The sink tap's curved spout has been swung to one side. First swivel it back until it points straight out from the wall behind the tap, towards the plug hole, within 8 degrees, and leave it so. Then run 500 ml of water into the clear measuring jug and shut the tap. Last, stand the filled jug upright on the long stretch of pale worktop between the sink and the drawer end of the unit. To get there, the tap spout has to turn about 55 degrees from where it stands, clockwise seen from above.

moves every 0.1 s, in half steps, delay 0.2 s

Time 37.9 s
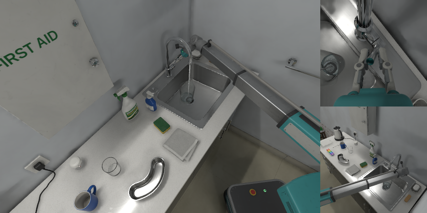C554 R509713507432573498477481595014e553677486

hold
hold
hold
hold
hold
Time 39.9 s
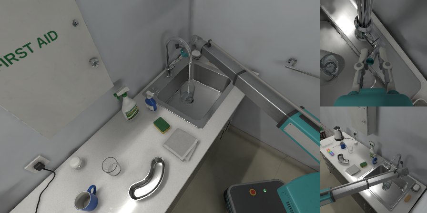C554 R509713507432573498477481595014e553677486

hold
hold
hold
hold
hold
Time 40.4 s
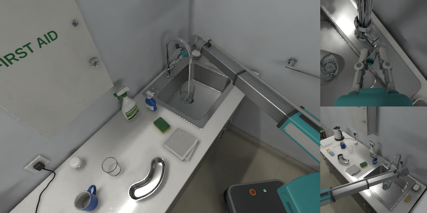C554 R509713507432573498477481595014e553677486

hold
hold
hold
hold
hold
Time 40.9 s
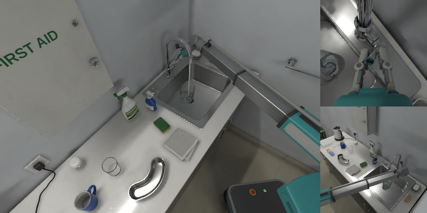C554 R509713507432573498477481595014e553677486

hold
hold
hold
hold
hold
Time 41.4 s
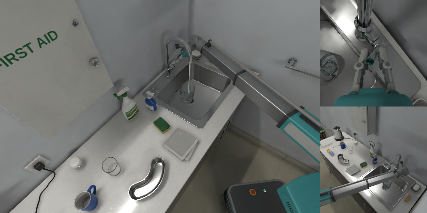C554 R509713507432573498477481595014e553677486

hold
hold
hold
hold
hold
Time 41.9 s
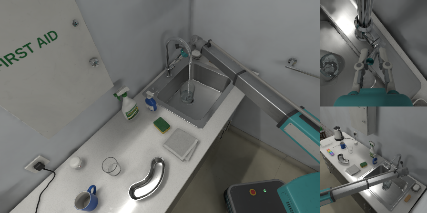C554 R509713507432573498477481595014e553677486

hold
hold
hold
hold
hold
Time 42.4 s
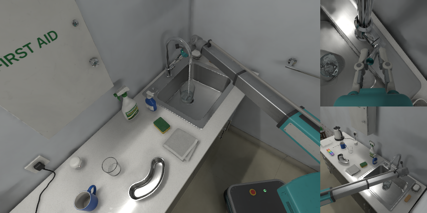C554 R509713507432573498477481595014e553677486

hold
hold
hold
hold
hold
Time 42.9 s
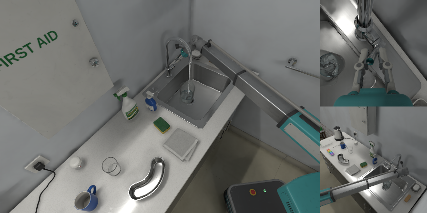C554 R509713507432573498477481595014e553677486

hold
hold
hold
hold
hold
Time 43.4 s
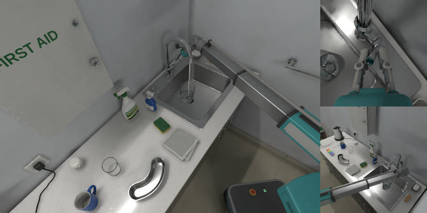C554 R509713507432573498477481595014e553677486

hold
hold
hold
hold
hold
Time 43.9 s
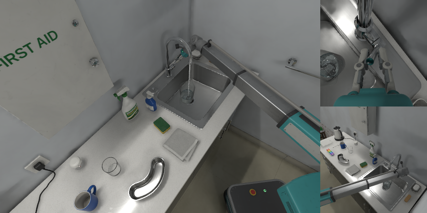C554 R509713507432573498477481595014e553677486

hold
hold
hold
hold
hold
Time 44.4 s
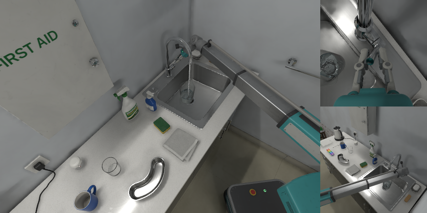C554 R509713507432573498477481595014e553677486

hold
hold
R500500493493500497500
R489494502485508503500
R476488511477516508500
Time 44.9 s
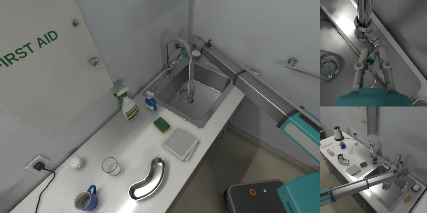C554 R509713507432573498477481595014e553677486

R467486519477518508500
R465488520479516509500
R465490520483512506500
R469494518486510504500
R474496515491508501500
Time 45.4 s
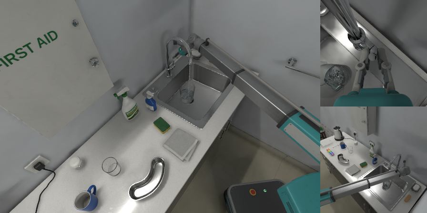C554 R504711511428569497491496600011e550677490

R479496511496504500500
hold
hold
hold
R488498508503502505518
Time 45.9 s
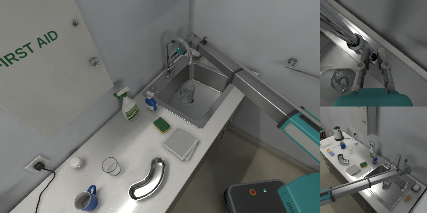C554 R502711513428570495495503600011e547677493

R492498505505500504500
R495498503504498502500
R506498498503498501500
R525498498
R542498499503498501500
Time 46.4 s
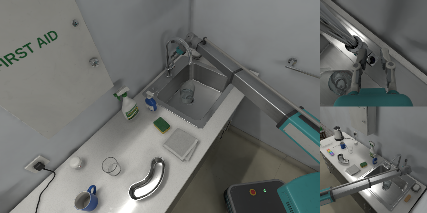C554 R501711513427568495494501600026e546677493

R565500494512494500500
R582502483522486498500
R588504467537474495500
R587506458551466493500
R583506451554462491500
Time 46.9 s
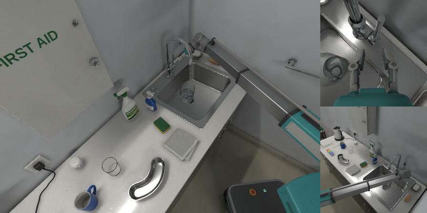C554 R517711511428569499486488598029e559677490

R583506451555462488500
R582508449553460487500
R574508445552458485500
R553508435551458483500
R532508424550458485500
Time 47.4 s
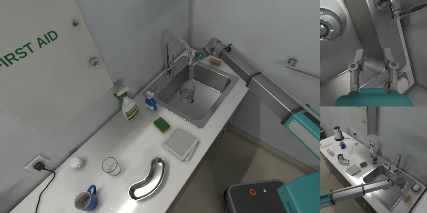C554 R540713497433574510451447569029e579677472

R518508417547456481500
R512508416546456480500
R510506412545456478500
R510508412545454478500
R503508417544454476500
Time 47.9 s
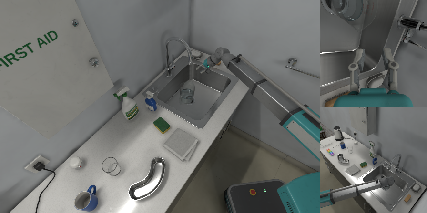C554 R547715476440578519423438515029e586677447

R489508424540454474500
R462506441539452472500
R437506458538452471500
R424508464536452472500
R422506465534450471500
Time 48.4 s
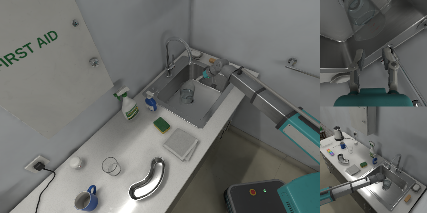C554 R543717456450582527418464457029e581677423

R432504468529454474500
R441504472524462478500
R455504479517470482500
R469502485511480488500
R486502493506490494500
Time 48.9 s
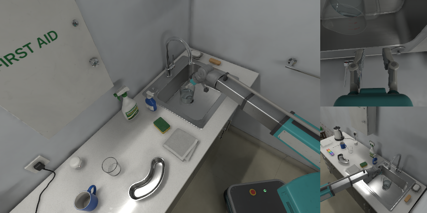C554 R524719447458585531439499421029e560677413

R496500498
R500500500
hold
hold
R500506500e502506499
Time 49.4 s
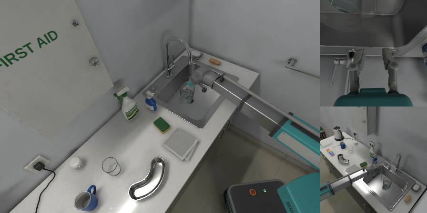C554 R521719446460586532445505417029e556677411

R500516500e502518499
R500528500e502528499
R500538500e502536499
R500546500e501542502
R500554500e498544504
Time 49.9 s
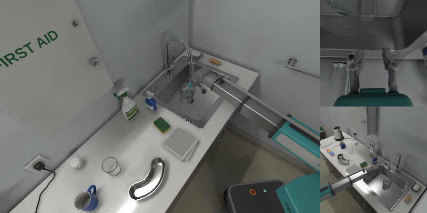C554 R521723446460586532444505417029e556680411

R502556499e498544504
R500552500e498544501
R500554500e498544501
R500552500e500544500
R500552500e500544500
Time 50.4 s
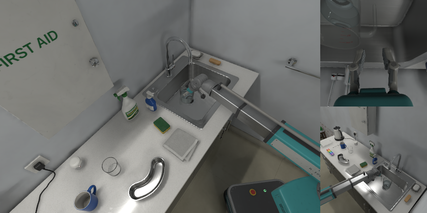C554 R521736446461587531444504417029e555693411

R500554500e500544500
R500552500e500544500
R500554500e500544500
R500550500e502544499
R500554500e500544500
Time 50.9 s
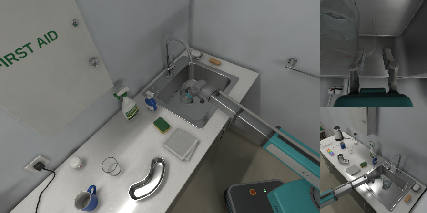C554 R521749446461587531444504417029e555705411

R502552499e500544500
R500552500e500544500
R500552500e500544500
R500546500e502544499
R500536500e505540497
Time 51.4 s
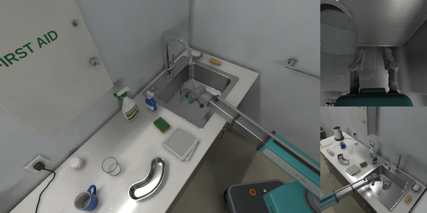C554 R521761446461587531444504417029e555718411

R500522500e503526498
R500508500e502510499
hold
hold
R485492510504498507500
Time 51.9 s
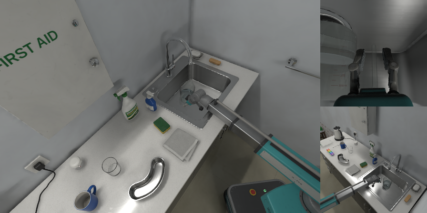C554 R521768446460586532444505417029e556726411

R470486520508498512500
R465484523509498513500
R466484522509498513500
R473486517508498512500
R480490513505498508500
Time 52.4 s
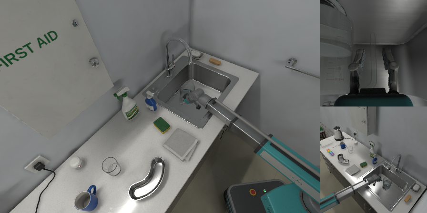C554 R515765450452580536445504416029e554726413

R490494507503498505500
hold
hold
hold
R500500500500500500471
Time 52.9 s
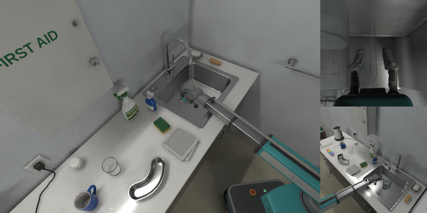C554 R512763452448577537446504416029e552726414

hold
hold
hold
hold
hold
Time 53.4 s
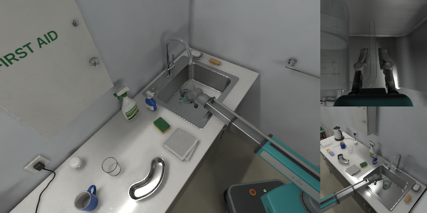C554 R512763452448577537446504416012e552726414

hold
hold
R502498499
R502490499e502492499
R500478500e500480500
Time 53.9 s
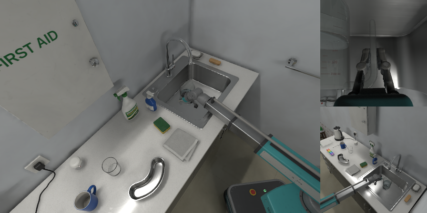C554 R512763452448577537446504416009e552726414

R500466500e499468498
R502458499e500462496
R503446498505500497500e503458491
R502438499507500496500e505456490
R502438499e503456491
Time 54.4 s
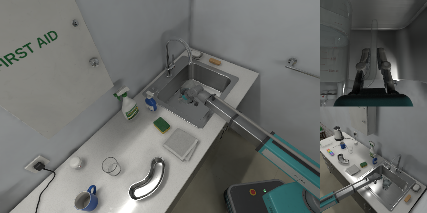C554 R512756452447577536446502416010e552720415

R502444499e502456496
R502442499e502456496
R502444499e501456497
R502444499e501456497
R502446499e501456497
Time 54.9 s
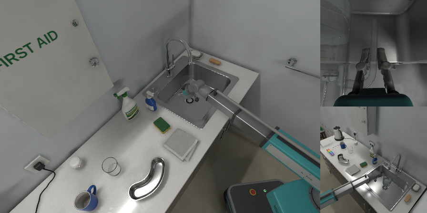C554 R512743452446575538446504416010e553707414

R502442499e501456497
R502444499e501456497
R502446499e501456497
R502444499e501456497
R502444499e501456497
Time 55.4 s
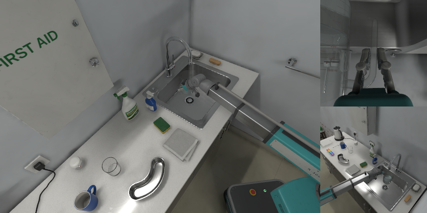C554 R512730452446575538446504416010e553695414

R502444499e501456497
R502444499e501456497
R501444497e501456497
R501446497e501456497
R502452499e497456499
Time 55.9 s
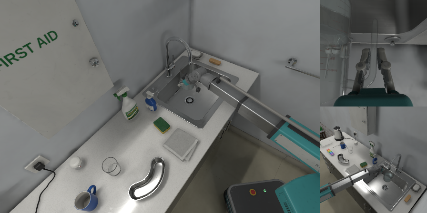C554 R512718452446575538446504416010e553682414

R502460499e496460500
R502474499e496474500
R502488499505500497500e499492498
Re499502498
R501500497503500498500
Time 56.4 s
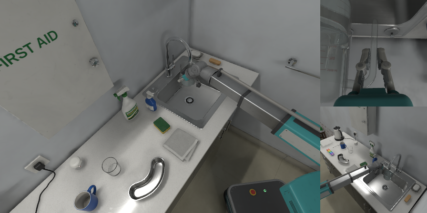C554 R512708452448577537446504416010e552671414

R501498497
hold
hold
R499498487
R490498470503498498500
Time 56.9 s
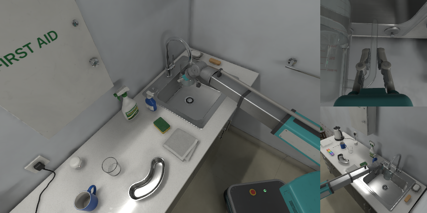C554 R512708452447576538446505416010e552671414

R483498452503494498500
R477498439505492497500
R473498425505490497500
R469498415503490498500
R467498412502490496500
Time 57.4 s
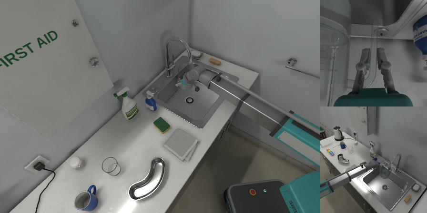C554 R507708441446576536450505414010e550671406

R467498412502490496500
R467498412503488498500
R466500410504488500500
R464500411505488497500
R463498414505490497500
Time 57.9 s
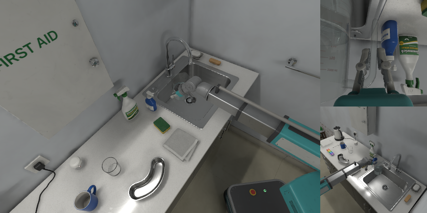C554 R498708417443577530459506409011e544671387

R462498415503490498500
R459498415503488498500
R454498418503488498500
R451498420504488500500
R447498422504488500500
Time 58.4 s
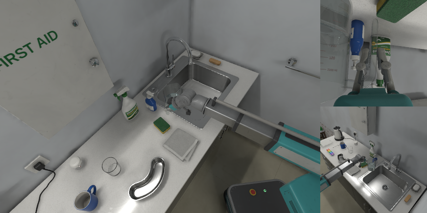C554 R487708393441577525469507405011e536671368

R444500424503488498500
R442500428503490498500
R438498430504490500500
R438498430504488500500
R437498432503488498500
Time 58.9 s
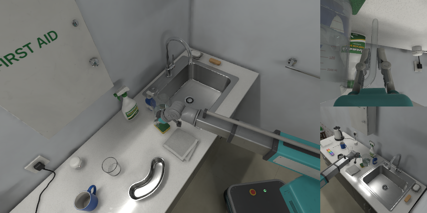C554 R471708373439577519479507403011e523671353

R435498433502488499500
R435498433503488501500
R441500438504488500500
R447500444504490500500
R455498453503492501500
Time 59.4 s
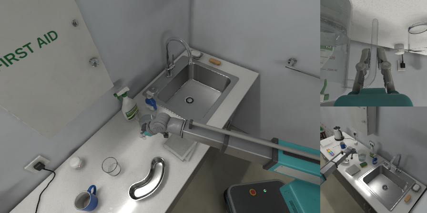C554 R453708354437577512490507401011e507670340

R464498459503494501500
R473498470504494500500
R481498479
R491498489504498500500
R500498496
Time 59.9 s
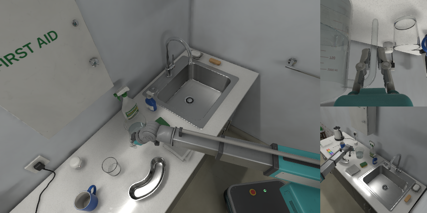C554 R442709343437577507497507400011e496671331

hold
hold
R502498499506500501500
hold
R503502501e503508501
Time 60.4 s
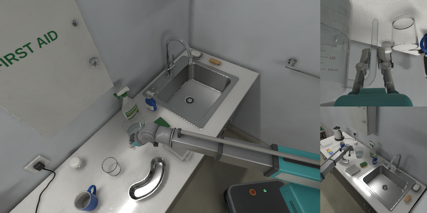C554 R441708342437577507497507400011e495671330

R501514502e504520502
R501530502e501532502
R502542499e500540500
R502546499e500544500
R502542499e502544499
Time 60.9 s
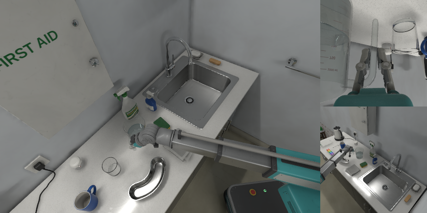C554 R441713342436577507497507400011e495674330

R502530499e504536500
Re501516502
hold
hold
hold
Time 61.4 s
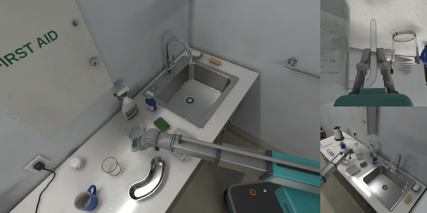C554 R441721341436576508497508400009e495684329

R502496499504500500500
hold
hold
hold
hold
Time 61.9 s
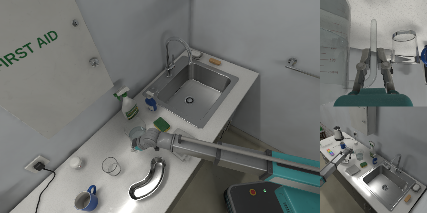C554 R441721341436577508497508400010e495683329

R500502500500500500520
hold
hold
hold
hold
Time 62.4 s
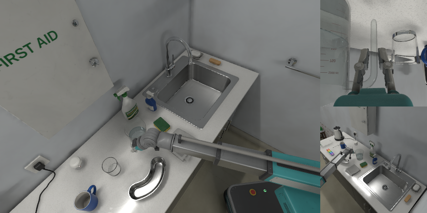C554 R441721341436577508497508400018e495683330

hold
R510500501498500501500
R532500501
R550500501497500499500
R558500498
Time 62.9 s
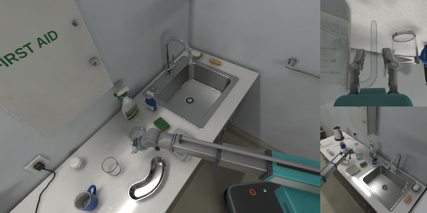C554 R443721342436577508497507400030e496683329

R549500499498500501500
R526498500
hold
hold
hold
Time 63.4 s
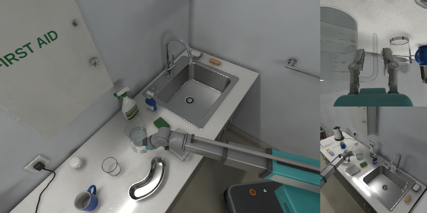C554 R454721341436576506497506400030e508683330

R532500498500500500540
R567500497
R583498496498500501500
R578500495497500499500
R564502496
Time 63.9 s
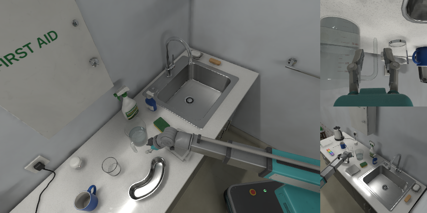C554 R463721341436576506497506400035e515683329

R549500499
R526500500
hold
R500500500
hold
